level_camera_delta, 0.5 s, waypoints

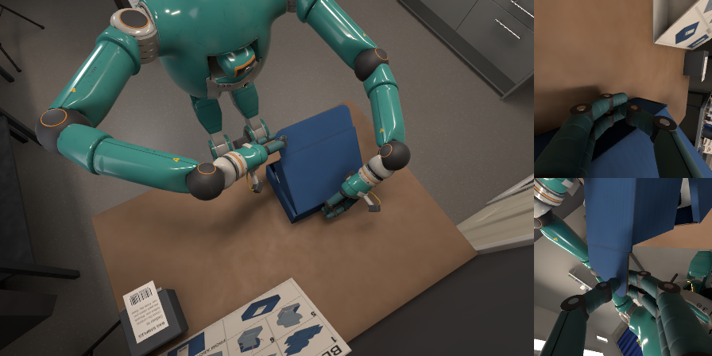R 37 583 356, 62 43 66, -70 68 22, 5, tips 0 -12 146, 12 9 147, -12 10 146. L 183 750 223, -56 74 -38, -71 -66 -23, 0, tips 0 0 142, 12 -2 145, -12 -1 145. Base. Camera 808, 1 92 40, 100 -1 0

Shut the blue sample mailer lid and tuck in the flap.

R496513508462500481495t500534478i500473484m500474487 L501500500t500504501i500497501m500497501 B500500500
